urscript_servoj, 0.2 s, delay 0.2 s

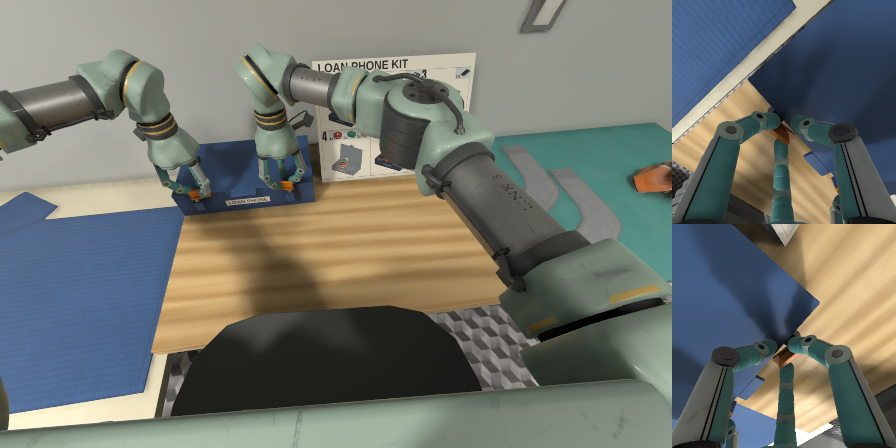R joints 91 -8 -93 49 -121 107 12, 575 88 100, 0 0 -100, -98 -20 0, 22, tips 0 -18 147, 16 4 146, -17 14 148. L joints 96 44 -102 85 -116 100 6, 560 293 100, 0 0 -100, 100 -6 0, 22, tips 0 18 147, 16 -5 146, -17 -14 148. Torso joints 380. Base. Head -4 53. Camera 101 -3 546, 59 -4 -80, -7 -100 0
servoj([1.5839, -0.1483, -1.6221, 0.8630, -2.1202, 1.8616, 0.2138]) # right
rq_move(215) # right
set_thumb([0.000, -0.018, 0.147]) # right
set_index([0.016, 0.004, 0.146]) # right
set_middle([-0.017, 0.014, 0.148]) # right
servoj([1.6811, 0.7609, -1.7734, 1.4761, -2.0159, 1.7403, 0.1096]) # left
rq_move(215) # left
set_thumb([0.000, 0.018, 0.147]) # left
set_index([0.016, -0.005, 0.146]) # left
set_middle([-0.017, -0.014, 0.148]) # left
set_torso([0.380])
set_base([0.000, 0.000, 0.0000])
set_head([-0.0684, 0.9269])

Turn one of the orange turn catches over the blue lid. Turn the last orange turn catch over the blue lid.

servoj([1.5631, -0.1327, -1.5706, 0.8736, -2.1949, 1.9014, 0.6988]) # right
rq_move(221) # right
set_index([0.015, 0.012, 0.147]) # right
set_middle([-0.014, 0.004, 0.146]) # right
servoj([1.6508, 0.7720, -1.7222, 1.4637, -2.0631, 1.7827, 0.5810]) # left
rq_move(221) # left
set_index([0.015, -0.013, 0.147]) # left
set_middle([-0.014, -0.005, 0.146]) # left
set_base([0.000, 0.000, 0.0002])
set_head([-0.0704, 0.9268])
